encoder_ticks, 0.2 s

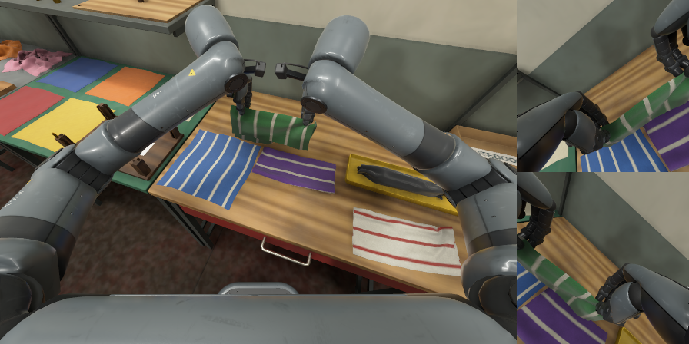R joints 49 49 -38 125 46 -108 76, 542 -128 954, -12 3 -99, 97 -23 -13, 0, tips 17 43 122, 24 57 124, 6 54 123, -14 42 56. L joints 55 37 -41 111 47 -96 50, 586 46 952, -12 3 -99, -96 24 12, 0, tips 18 -43 121, 25 -59 125, 6 -55 124, -14 -43 57. Torso joints 561. Base. Head 0 55. Camera 130 1 1304, 57 0 -82, 0 -100 0
2601,2608,1614,3475,2574,819,2913,0,17,43,122,24,57,124,6,54,123,-14,42,56,2676,2473,1584,3314,2583,951,2619,0,18,-43,121,25,-59,125,6,-55,124,-14,-43,57,561,0,0,2048,2047,2673

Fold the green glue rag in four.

2601,2608,1614,3476,2573,818,2914,0,19,56,116,23,48,121,6,49,121,-13,42,57,2676,2474,1584,3316,2582,950,2618,0,19,-55,117,24,-49,121,6,-49,120,-13,-43,57,561,-44,1,2024,2048,2673
